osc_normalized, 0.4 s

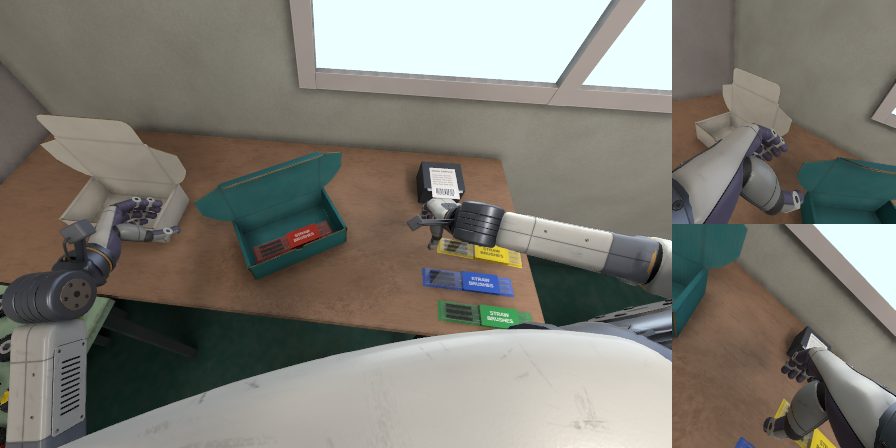R 425 -335 103, 0 0 -100, 97 -25 0, 67, tips 15 6 124, 21 88 125, 4 88 126, -13 89 122, -27 91 109. L 519 242 236, 44 -66 -61, -87 -48 -10, 59, tips 16 -10 125, 21 -83 126, 4 -84 126, -13 -84 122, -28 -86 109. Base. Head -14 57. Camera 117 -17 719, 52 -13 -84, -24 -97 0

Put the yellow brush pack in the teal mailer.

[-0.186, -0.576, -0.110, 0.002, 0.005, -0.211, -0.41, 0.000, 0.000, 0.000, 0.000, 0.000, 0.000, 0.000, 0.000, 0.000, 0.000, 0.000, 0.000, 0.000, 0.000, 0.000, 0.000, 0.000, 0.000, 0.000, 0.000, 0.000, -0.22, 0.000, 0.000, 0.000, 0.000, 0.000, 0.000, 0.000, 0.000, 0.000, 0.000, 0.000, 0.000, 0.000, 0.000, 0.000, 0.000, 0.000, 0.000, 0.000, 0.000]
